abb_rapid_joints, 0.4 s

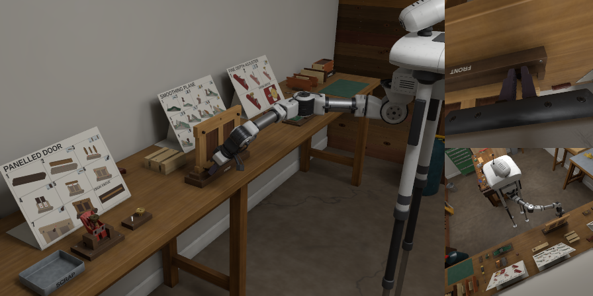R joints -17 91 -99 64 -121 78 -93, 798 482 62, 58 -1 -81, 1 100 0, 10. Torso joints 662. Base. Camera -194 1904 931, 51 -76 -41, -83 -55 0
MoveAbsJ [-16.7,90.6,-99.0,64.1,-121.4,78.4,-92.5], vmax, fine, tool0;
g_MoveTo 10.5;
Set_torso [661.7];
Set_base [0.0,0.0,0.0];

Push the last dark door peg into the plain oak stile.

MoveAbsJ [-16.8,90.6,-99.0,63.5,-121.3,78.1,-93.0], vmax, fine, tool0;
g_MoveTo 0.5;
